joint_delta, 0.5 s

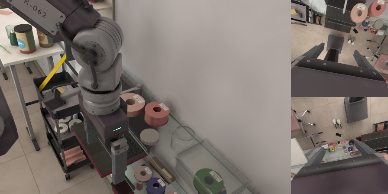R joints 43 11 114 0 55 -43, 289 -404 168, 0 0 -100, 0 100 0, 110. L joints -39 16 89 0 75 39, 341 -42 244, 0 0 -100, 0 -100 0, 110. Torso joints 861. Camera 137 -739 615, 47 63 -61, 83 -55 6

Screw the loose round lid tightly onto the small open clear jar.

R426526505496467485465 L492497594510346448469
